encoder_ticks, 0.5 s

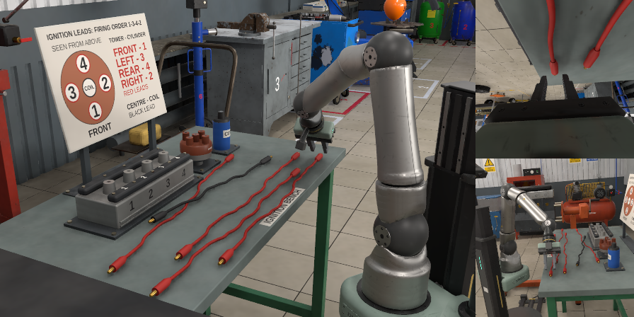R joints 89 8 -4 117 -51 38 -93, -93 -493 861, -51 -39 -77, 61 -80 0, 31. Torso joints 292. Base. Camera 832 754 1397, -43 -83 -35, -89 46 0
3060,2143,2000,3384,1467,2478,988,31,292,0,0,2048

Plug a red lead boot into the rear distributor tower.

3046,2167,1986,3412,1404,2445,1059,31,292,0,0,2048
